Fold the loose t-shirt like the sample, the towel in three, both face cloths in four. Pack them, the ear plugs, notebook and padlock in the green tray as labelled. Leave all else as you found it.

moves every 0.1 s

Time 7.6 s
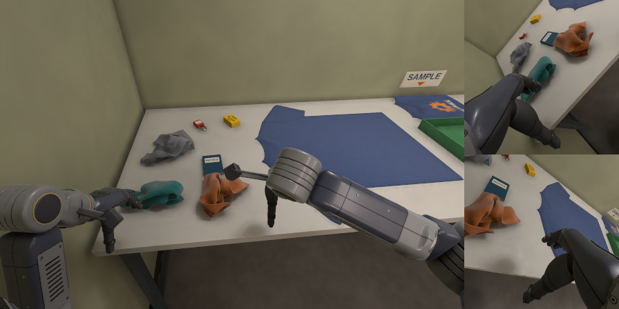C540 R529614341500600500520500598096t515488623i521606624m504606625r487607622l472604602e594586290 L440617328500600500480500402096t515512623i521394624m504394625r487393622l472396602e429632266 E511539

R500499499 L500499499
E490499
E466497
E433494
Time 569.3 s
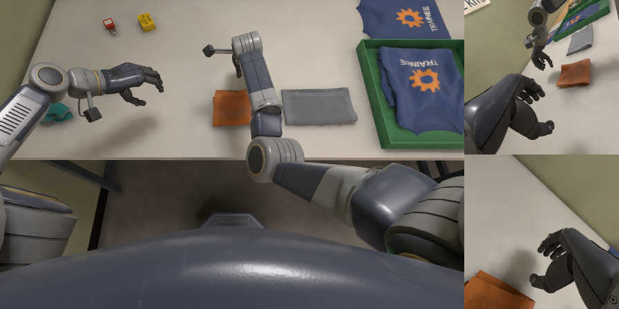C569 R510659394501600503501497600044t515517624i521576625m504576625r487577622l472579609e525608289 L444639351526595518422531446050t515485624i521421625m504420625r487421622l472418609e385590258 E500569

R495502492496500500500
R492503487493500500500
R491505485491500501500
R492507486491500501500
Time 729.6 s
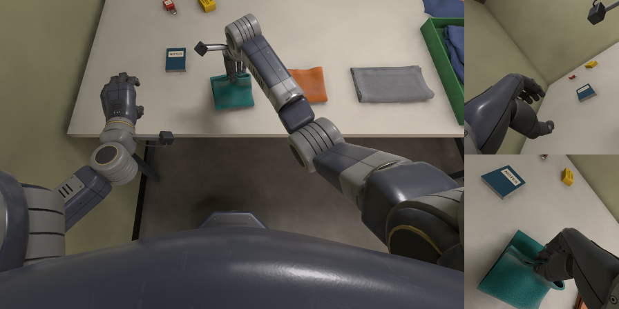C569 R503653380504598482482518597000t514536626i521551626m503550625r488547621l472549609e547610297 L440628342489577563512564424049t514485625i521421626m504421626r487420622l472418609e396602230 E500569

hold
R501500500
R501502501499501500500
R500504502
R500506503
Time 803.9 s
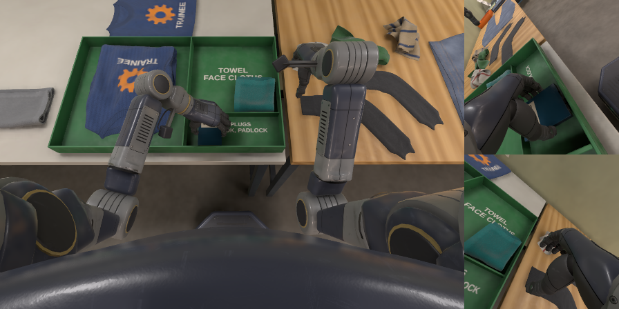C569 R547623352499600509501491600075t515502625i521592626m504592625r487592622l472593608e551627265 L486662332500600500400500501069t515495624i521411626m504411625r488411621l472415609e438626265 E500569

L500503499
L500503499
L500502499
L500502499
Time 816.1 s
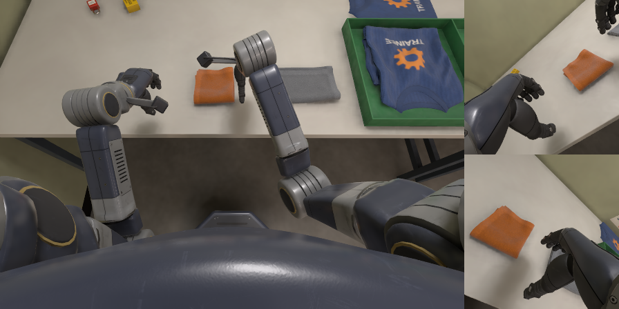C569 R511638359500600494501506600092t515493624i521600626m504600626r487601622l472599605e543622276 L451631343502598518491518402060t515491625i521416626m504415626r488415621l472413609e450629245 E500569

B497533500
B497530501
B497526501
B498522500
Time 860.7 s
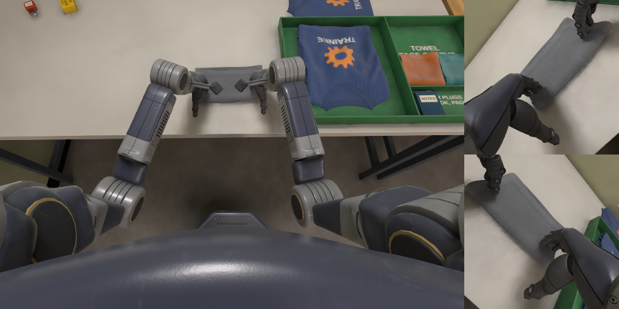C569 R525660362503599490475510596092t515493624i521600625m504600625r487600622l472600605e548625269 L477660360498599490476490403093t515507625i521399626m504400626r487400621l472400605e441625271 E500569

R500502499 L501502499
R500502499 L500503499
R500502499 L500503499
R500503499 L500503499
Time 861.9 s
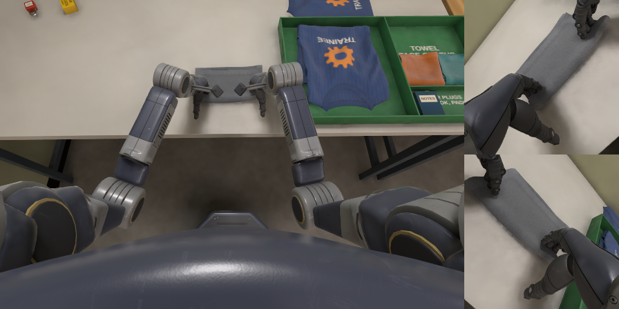C569 R525664363502600490476510597092t515493624i521600625m504600625r487600622l472600605e549626269 L477664361498599490476490403093t515507625i521399626m504400626r487400621l472400605e441625271 E500569

R500499499500500500500 L500499499500500500500
Li500501499m500500499
Rm500501501
Ri500501501
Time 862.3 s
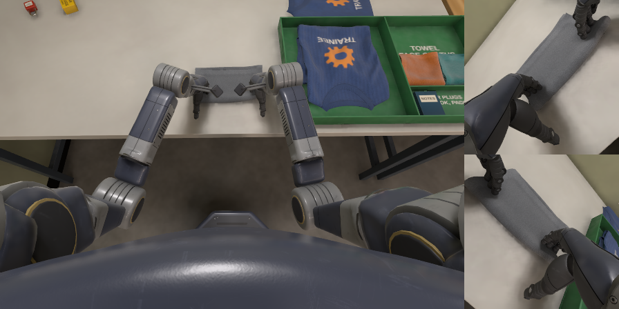C569 R525664362502600491476510597092t515493624i521600625m504600625r487600622l472600605e549626268 L477664361498599490476490403092t515507625i521400625m504400625r487400621l472400605e441625271 E500569

Lm500499500
Ri499500500
Lm500499501
R501501500
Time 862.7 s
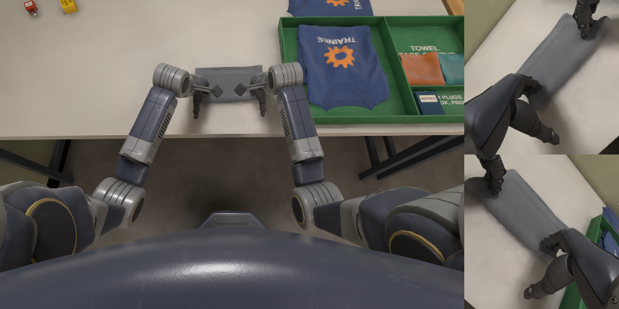C569 R525663363502600491476510597091t515493624i520598626m504600626r487600622l472600605e549626268 L477664361498599490476490403092t515507625i521400625m504400625r487400621l472400605e441625271 E500569

Ri500502499 L500501499
R501502499i500503498m501501499 Li500500501
Ri501504497
L500501499i500501501
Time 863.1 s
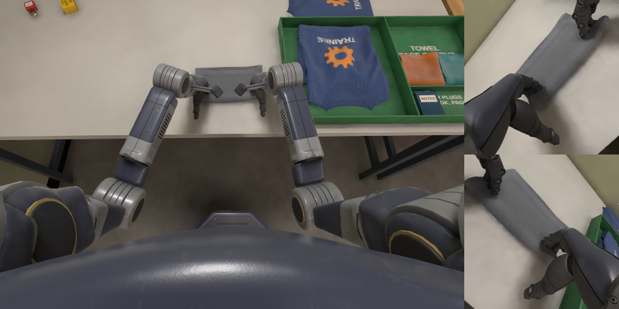C569 R526664363502600491476509597092t515493624i521600626m504600625r487601622l472600605e549626269 L477664361498599490476490403093t515507625i521399625m504399625r487400621l472400605e441625271 E500569

Ri500503497m500501500
R500502498i500502498 L500501498
R500502495 L500501496
R501501492i500501500 L500501493
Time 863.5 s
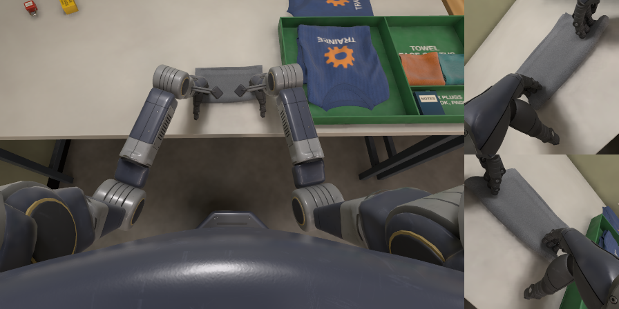C569 R526664362502600491476509597094t515493624i521603623m504602625r487601622l472600605e549626268 L477664360498600490476490403093t515507625i521399626m504399625r487399621l472400605e441625270 E500569

R501502489i500500501 L501501489
R500502487i500498502m500499501 L501501487m500501500
R500501486m500498501 L501501487
R501501486i500497502r500500499 L500501487
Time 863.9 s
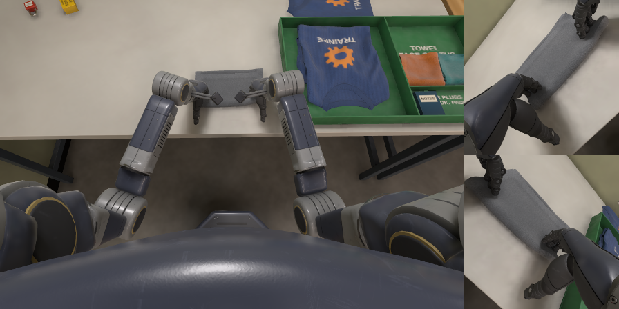C569 R526664357502600491476509597094t515493624i521602624m504602625r487601622l472600605e550627264 L478664355498600491476490403093t515507625i521399626m504399625r487399621l472400605e442627265 E500569

R501502486m500497500 L500501487
R501502486i500497501 L501501487i500502500
R501502486m500497501r500500501 L501500487m500502501
R501502486 L501501487
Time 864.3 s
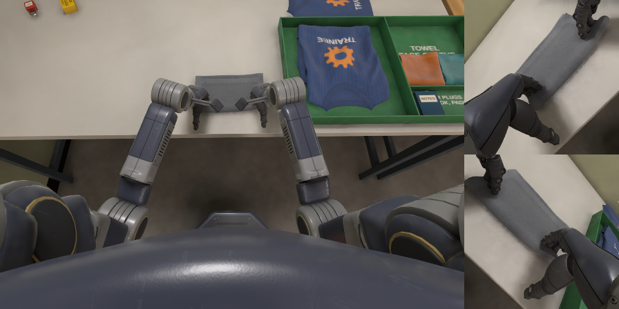C569 R526664352502600492476509597093t515493624i521601625m504601625r487601621l472600605e551628259 L478664350498600491476490403092t515507625i521400625m504399625r487399621l472400605e443628260 E500569

R500501486i500498501 L500501487
R500502486 L500501487
R501502486m500497500 L500501487m500501500
R501501486 L501500487i501501500
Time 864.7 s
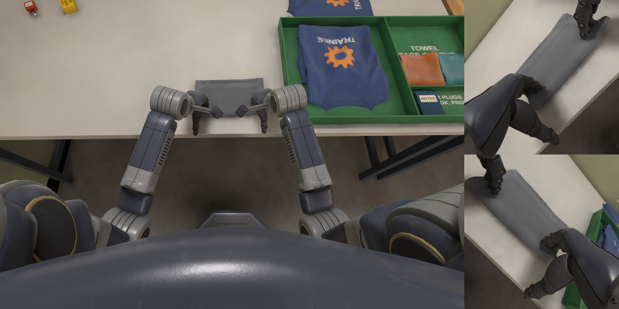C569 R526664347502600491476509597092t515493624i521600626m504600626r487601622l472600605e553629254 L478664345498600491476490403092t515507625i521400625m504400626r487399621l472400605e445628255 E500569

R501502486i500498500 L501501487
R501502486 L500501487500500501500
R501501486i501499499r500500499 L500501487
R500501486 L500501487
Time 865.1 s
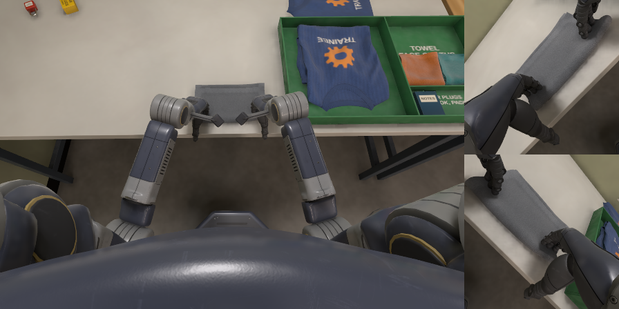C569 R526664341502600491476509597091t515493624i521599625m504599625r487600622l472600605e554629250 L478664340497600491476491403092t515507625i522400625m504400625r487399621l472400605e447629249 E500569

R500502486 L500501487
R500502487500499500500m501499500r500501500 L500501487i500500501
R501501486 L500501487m499501500
R501501486i500500501 L500501487
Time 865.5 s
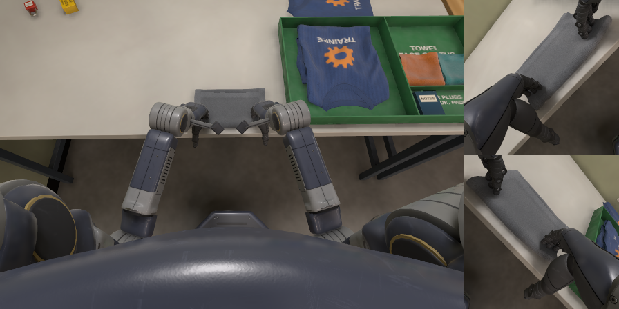C569 R526664336502600492476508597092t515493624i522600625m505600625r487601621l472600605e556629244 L478664335497600491476491403093t515507625i521399626m504399625r487399621l472400605e449629244 E500569

R500501486m500499500 L500501487i500501500
R500501487m500499500 L500501487i500501500
R500501487i499499500m500499500 L500501488
R500502486 L500501487500500500500i500501500m500501500
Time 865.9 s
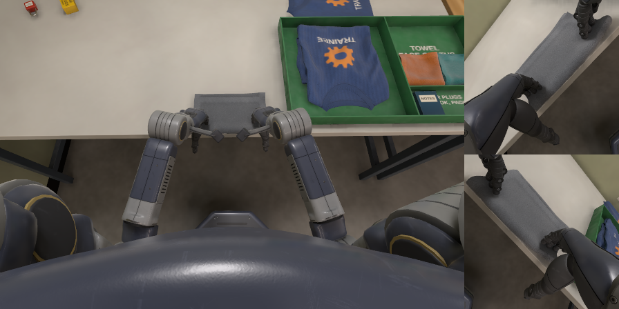C569 R526664331502600492476508597092t515493624i521601625m504600625r487601621l472600605e558628240 L478664330497600491476491403093t515507625i521400626m503399625r487399621l472400605e451628238 E500569

R501501486 L500501487
R501501486m500499501 L501501487
R500501486 L501501487i500501500
R500502487i500498501 L500501488m501501500
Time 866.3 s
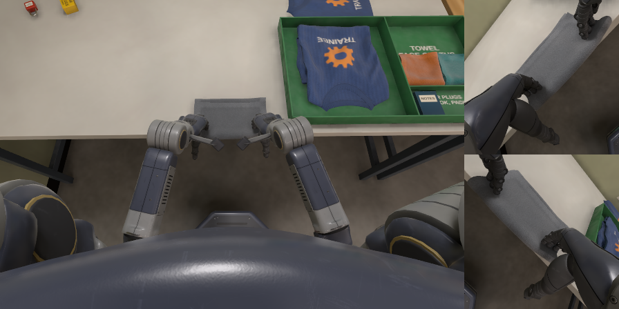C569 R526664326502600492476508597093t515493624i521601625m504601625r487601621l472600605e560628235 L478664325497600492476491403092t515507625i521400625m504400625r487399621l472400605e453627232 E500569

R501501490 L500501491
R501501493m500499500 L500501493
R500502496
hold
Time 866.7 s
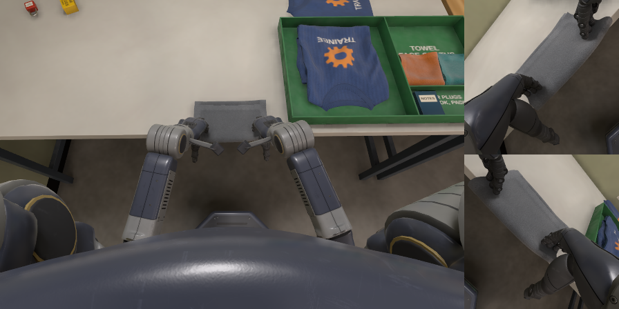C569 R526664324502600492475508597092t515493624i521600626m504601625r487601621l472600605e561627233 L478664323497600492476491403092t515507625i521400625m504400625r487399621l472400605e454626229 E500569

hold
R500502494 L499501497
R500502491500500500500i501498499m500498500r500499500 L499501496501500499500m500502500r500502500l500501501
R500502492504500501500 L499501495504499498500t500499500m500501501r500500501l500501500
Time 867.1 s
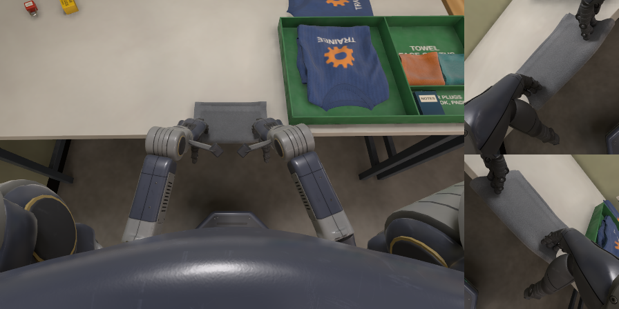C569 R526664322502600494476507597092t515493624i521599625m504600625r487600621l472600605e562627231 L478664323499600493476493403092t515507625i521400625m504400625r487400621l472401605e455626227 E500569

R500502494507500502500t500502500i500499500m500499500r500498500 L499502496507499498500r500501500l500501501
R501502496509500503500t500501500i500499500m500499500r500499500 L500502497510500498500t500496501i500503501m500502501r500506500l500504502
R500502498511500503500t500502500i500498500m500498500l500499501 L500501498512500497500t500499500i500501500m500502500r500501500l500499500
R500501499512500503500t500501500 L500501499513500497500t500495501i500503501m500501500r500504500l500503501
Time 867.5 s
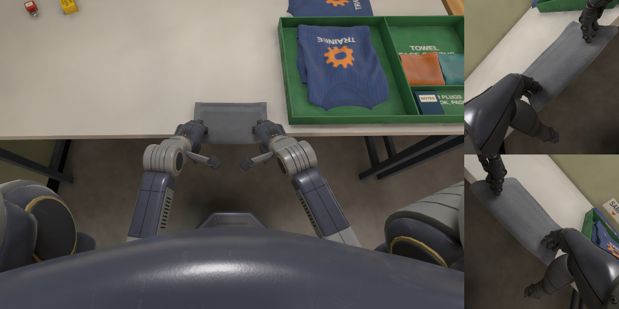C569 R526665322498600509476491597088t515495624i521598625m504598625r488599621l472600605e565624222 L478665322503600509477510403087t515504625i521402626m504402626r487403622l472402606e458622218 E500569

R500501500513500503500t500501500i500499500m500498500r500499500 L500501500513500497500t500500499i500500499r500498500l500499500
R500501500513500503500m500499500 L500501500512500497500t500497501i500502501m500501500r500504500l500503501
R500502500512500503500t500502500i500499500m500499500r500498500l500499500 L499502500512500497500t500501499i500500499r500499500l500499500
R500502501512500504500 L499502500513500497500t500498500i500501500r500503500l500502501
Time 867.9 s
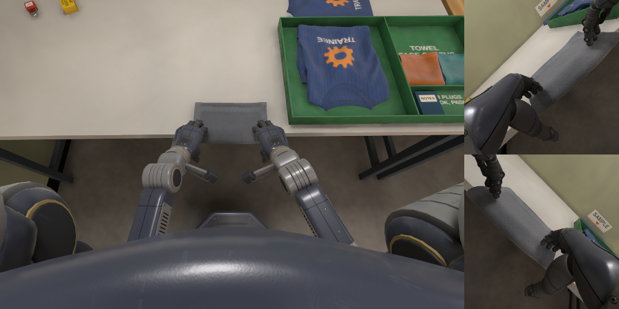C569 R526666323493596527476472593085t515497624i521597625m504597625r488598621l473596607e567620214 L478666324507596528477529407084t515502625i521404626m504403626r487404622l472403606e458617210 E500569

R500502501513500504500i500498500r500496500l500498501 L500503500513500498500t500491501i500504501m500502500l500502501
R500503502513500503500t500502500m500498500r500498500l499501500 L500503501512500498500t500501500i500499500m500499500r500501500l500501501
R500503503512500503500t500503500i500497500m500497500r500497500l499501500 L500503502512500497500t500497500i500502500m500501500
R500503504512500503500t500506501i500496501 L500504504512500497500t500504499i500499499m500503500
